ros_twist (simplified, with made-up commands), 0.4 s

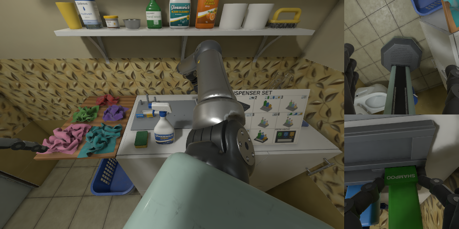R 236 -846 906, -47 -32 -82, 54 -84 2, 46, tips 0 -33 145, 23 87 141, 0 30 146, -23 87 141. L 485 29 1132, 0 0 -100, 0 -100 0, 126, tips 0 76 145, 23 -74 147, 0 -74 147, -23 -74 147. Base. Head -61 42. Camera 95 -76 1409, 36 -64 -68, -87 -49 0

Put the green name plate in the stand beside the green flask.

right_twist: {linear: {x: 0.000, y: 0.000, z: 0.000}, angular: {x: 0.00, y: 0.00, z: 0.00}}
right_gripper: {position: 0.049}
right_thumb: {thumb_x: 0.000, thumb_y: -0.012, thumb_z: 0.001}
right_index: {index_x: 0.000, index_y: 0.000, index_z: 0.000}
right_middle: {middle_x: 0.000, middle_y: 0.015, middle_z: 0.002}
right_ring: {ring_x: 0.000, ring_y: 0.000, ring_z: 0.000}
left_twist: {linear: {x: 0.000, y: 0.000, z: 0.000}, angular: {x: 0.00, y: 0.00, z: 0.00}}
left_gripper: {position: 0.126}
left_thumb: {thumb_x: 0.000, thumb_y: 0.000, thumb_z: 0.000}
left_index: {index_x: 0.000, index_y: 0.000, index_z: 0.000}
left_middle: {middle_x: 0.000, middle_y: 0.000, middle_z: 0.000}
left_ring: {ring_x: 0.000, ring_y: 0.000, ring_z: 0.000}
cmd_vel: {linear: {x: 0.000, y: 0.000}, angular: {z: 0.000}}
head: {pan: 0.00, tilt: 0.00}
